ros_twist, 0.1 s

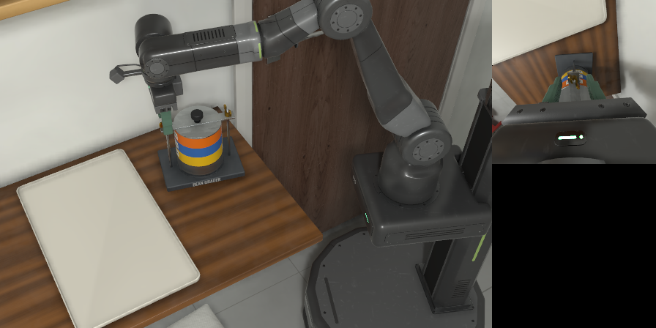R 646 -50 166, 0 0 -100, 16 -99 0, 48. Base. Camera 596 1022 1140, -8 -68 -73, -99 13 -1

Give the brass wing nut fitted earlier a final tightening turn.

twist: {linear: {x: 0.003, y: -0.001, z: 0.075}, angular: {x: 0.00, y: 0.00, z: 0.00}}
gripper: {position: 0.048}
cmd_vel: {linear: {x: 0.000, y: 0.000}, angular: {z: 0.00}}
